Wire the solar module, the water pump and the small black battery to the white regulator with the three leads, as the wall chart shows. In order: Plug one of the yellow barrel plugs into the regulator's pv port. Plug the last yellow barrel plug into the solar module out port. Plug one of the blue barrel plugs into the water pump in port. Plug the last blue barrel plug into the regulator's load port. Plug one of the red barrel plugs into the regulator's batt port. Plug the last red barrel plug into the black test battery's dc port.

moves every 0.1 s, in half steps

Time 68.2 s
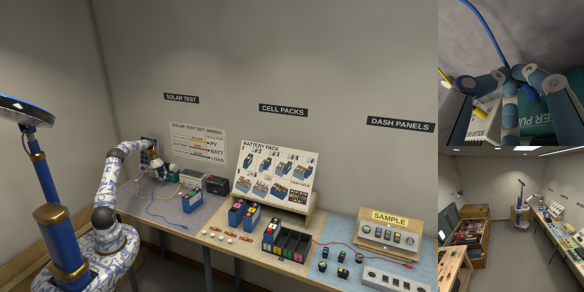C526 R392769675524595480522515596000t500493647i509503648m494502647e349693613

R508502501
R507502503
R506502505
R506500508
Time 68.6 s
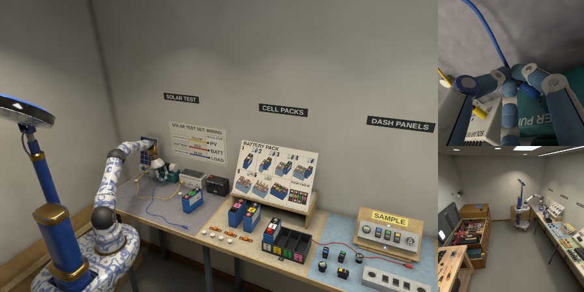C526 R393770675524595479522515596000t500492648i510503648m494502647e350694613

hold
hold
R495500493502504496500
R486500483503506490500
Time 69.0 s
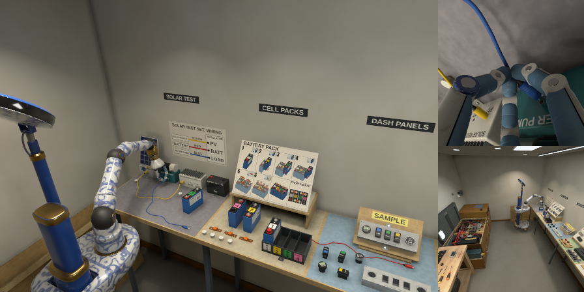C526 R393770674525595480524514596000t500493648i509503648m494502647e350694613

R476500480504508488500
R471504484504508488500
R470506496502510489500
R473508507500508490500
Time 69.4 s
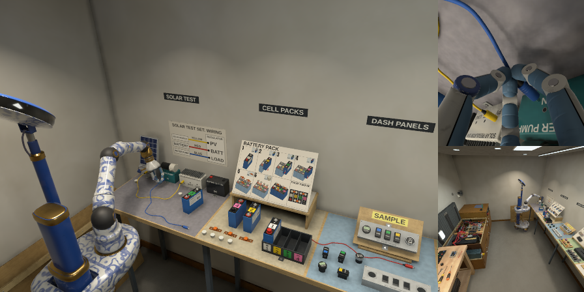C526 R387771672532593480531510595000t500493647i509503648m494502647e343690611

R482506510
hold
hold
hold
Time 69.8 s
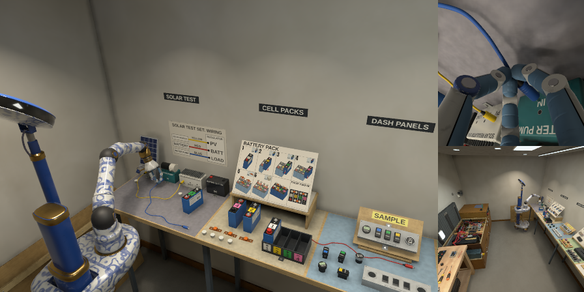C526 R386771673533592479532510594000t500493647i509503648m494502647e341692612

R511490502500496507500
R524482503498490514500
R528482505497488517500
R523490506498492514500
